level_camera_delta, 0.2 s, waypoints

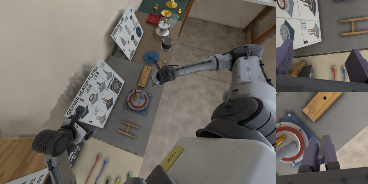R 114 658 356, -25 91 34, 81 0 59, 12. L -247 540 47, 17 90 41, 80 11 -59, 94. Base. Head -44 69. Camera 1684, 0 93 36, 100 0 0

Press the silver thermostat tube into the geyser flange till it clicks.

R485500445499490500488 L499500500500500500500
